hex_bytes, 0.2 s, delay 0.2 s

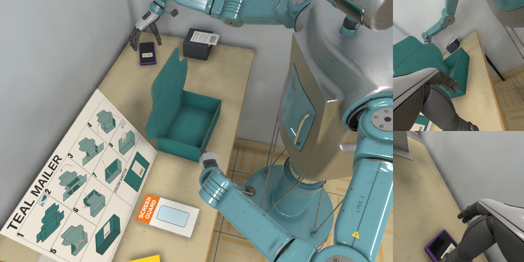R -206 765 1057, 0 99 -14, -92 -6 -39, 93, tips 15 -7 124, 21 100 126, 4 101 126. L 40 777 441, -3 99 17, 17 17 -97, 80, tips 15 1 124, 21 -95 125, 4 -94 125. Base. Camera 1630, 0 79 62, 100 0 0

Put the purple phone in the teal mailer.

7CE81480E80D7E482D09680080080080080080080080080080080080080080080029B800800800800800800800800800800800800
